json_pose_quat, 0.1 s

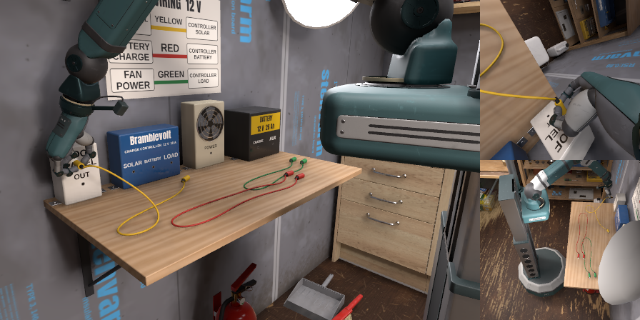R 680 142 98, 28 -52 -81, 24 85 -47, 3, tips 18 34 106, 18 58 108, 6 46 62. Base. Camera 32 614 322, 44 -85 -27, -89 -46 1
{"arm": {"position": [0.680, 0.142, 0.098], "rotation": [0.169, 0.078, 0.948, -0.259], "gripper": 0.003, "thumb": [0.018, 0.034, 0.106], "index": [0.018, 0.058, 0.108], "middle": [0.006, 0.046, 0.062]}, "base": [0.000, 0.000, 0.000]}

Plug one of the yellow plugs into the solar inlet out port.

{"arm": {"position": [0.680, 0.133, 0.077], "rotation": [0.161, 0.070, 0.948, -0.265], "gripper": 0.000, "thumb": [0.019, 0.042, 0.102], "index": [0.020, 0.049, 0.103]}}
